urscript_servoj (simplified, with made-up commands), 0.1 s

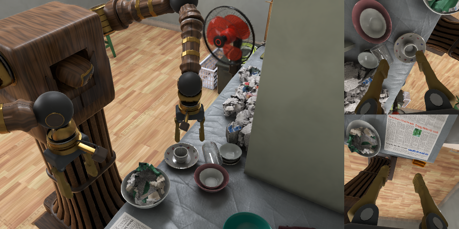R joints 117 53 70 113 104 85 -124, 428 -250 275, 0 0 -100, 0 -100 0, 60. L joints 112 23 47 96 -70 -55 6, 483 142 137, 0 0 -100, -80 -60 1, 66. Torso joints 330. Camera 886 -481 829, -47 62 -63, 81 58 -4
right: servoj([2.0357, 0.9283, 1.2204, 1.9635, 1.8173, 1.4845, -2.1642])
right: rq_move(102)
left: servoj([1.9544, 0.3951, 0.8128, 1.6699, -1.2218, -0.9616, 0.1053])
left: rq_move(86)
set_torso([0.330])

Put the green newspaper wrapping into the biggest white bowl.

left: servoj([1.9557, 0.5001, 0.7584, 1.6435, -1.2285, -0.9495, 0.0428])
